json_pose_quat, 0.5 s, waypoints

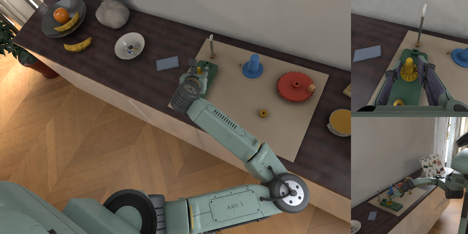R 730 128 76, 70 25 -67, 34 -94 0, 38. Base. Camera 368 -155 816, 20 35 -92, 48 -85 -21
{"arm": {"position": [0.730, 0.128, 0.076], "rotation": [0.069, -0.900, -0.156, -0.402], "gripper": 0.038}, "base": [0.000, 0.000, 0.000]}

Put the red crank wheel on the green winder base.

{"arm": {"position": [0.721, 0.110, 0.121], "rotation": [0.070, -0.902, -0.178, -0.387], "gripper": 0.045}}
